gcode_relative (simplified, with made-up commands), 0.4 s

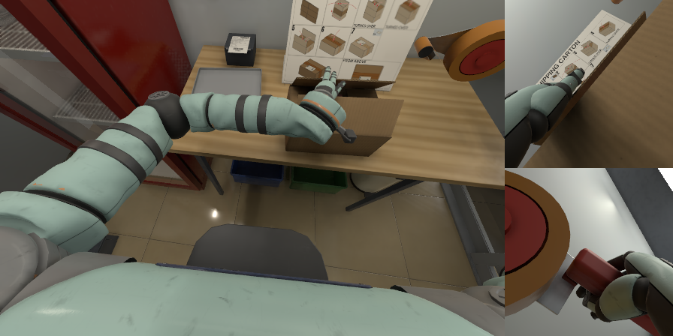R 616 -566 281, 90 -10 -43, 43 38 82, 0, tips 16 54 90, 20 50 102, 5 31 82. L 504 -141 132, 44 -12 -89, -86 24 -45, 24, tips 47 -87 63, 22 -118 85, 4 -129 86. Base. Camera 135 1 471, 43 5 -90, 9 -100 -2

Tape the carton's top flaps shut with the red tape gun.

T1 G91 G1 X-56.1 Y-19.7 Z-66.3 A-10.6 B-1.1 C11.2 S0.0
T2 G91 G1 X-8.9 Y-3.3 Z-52.9 A0.0 B0.1 C0.2 S23.7
T2 M100 (index) -0.6 -0.1 -0.4
